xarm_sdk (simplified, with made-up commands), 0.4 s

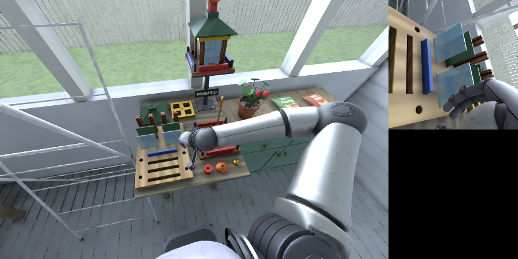R 439 -83 924, 12 -15 -98, 82 57 1, 16, tips 13 26 103, 19 55 104, 5 55 104, -8 34 54. Base. Head -15 51. Camera 124 -22 1441, 61 -17 -78, -27 -96 0
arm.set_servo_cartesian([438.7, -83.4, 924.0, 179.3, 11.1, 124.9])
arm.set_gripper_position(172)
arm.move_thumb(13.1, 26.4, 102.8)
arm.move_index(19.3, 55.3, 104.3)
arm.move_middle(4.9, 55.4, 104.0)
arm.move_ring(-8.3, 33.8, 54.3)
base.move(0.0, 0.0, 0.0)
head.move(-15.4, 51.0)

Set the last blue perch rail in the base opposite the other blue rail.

arm.set_servo_cartesian([451.4, -15.2, 904.6, 179.2, 10.1, 106.3])
arm.set_gripper_position(175)
arm.move_thumb(12.7, 23.3, 104.2)
arm.move_index(20.0, 55.4, 105.7)
arm.move_middle(4.9, 55.4, 105.3)
arm.move_ring(-8.3, 33.7, 55.1)
base.move(-0.1, 0.1, 0.0)
